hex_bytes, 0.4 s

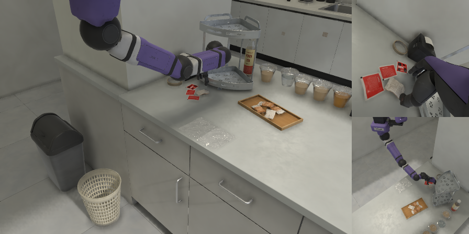R 136 683 1430, 10 99 4, -39 0 92, 60, tips 15 10 122, 21 85 123, 4 85 123, -12 85 120, -28 87 105. Base. Camera 1609, 0 54 84, 100 0 0

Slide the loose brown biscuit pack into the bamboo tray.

83D7E49C0800800800599800800800800800800800800800800800800800800800800800800
